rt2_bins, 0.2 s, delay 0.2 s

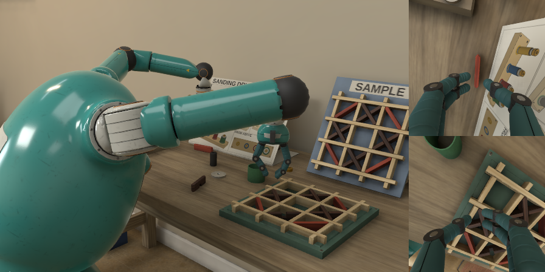R 525 -81 870, 1 -2 -100, 83 -56 2, 17, tips 0 -18 145, 12 17 146, -12 17 147. L 518 420 863, 0 0 -100, 84 55 0, 23, tips 0 20 146, 12 -19 146, -12 -19 147. Base. Camera -115 -1089 1320, 37 88 -28, 92 -39 0

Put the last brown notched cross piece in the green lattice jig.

0 104 153 129 128 127 111 220 128 128 128 128 128 128 128 128 128 128 128 128 128 128 128 210 128 128 128 128 128 128 128 128 128 128 128 128
